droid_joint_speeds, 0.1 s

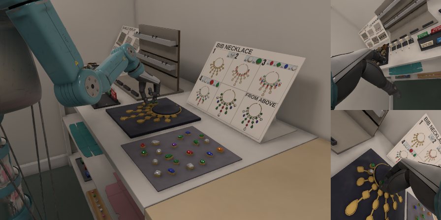R joints 17 11 -14 94 -13 -78 47, 502 -269 52, -1 -1 -100, 85 -53 0, 3, tips 15 33 124, 16 59 125, 6 44 66. L joints 8 40 -1 143 32 -101 32, 372 283 239, 0 0 -100, -100 0 0, 96, tips 15 12 123, 21 -106 124, 4 -106 125. Torso joints 399. Base. Camera -297 -807 418, 80 47 -39, 51 -86 0

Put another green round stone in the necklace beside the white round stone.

[0.23, -0.05, -0.28, -0.43, -0.14, -0.03, 0.61, 1.00, 0.000, 0.000, 0.000, 0.000, 0.000, 0.000, 0.000, 0.000, 0.000, 0.01, 0.00, -0.01, 0.02, -0.01, -0.02, 0.01, 0.00, 0.000, 0.000, 0.000, 0.000, 0.000, 0.000, 0.000, 0.000, 0.000, -0.001, 0.000, 0.000, 0.00]
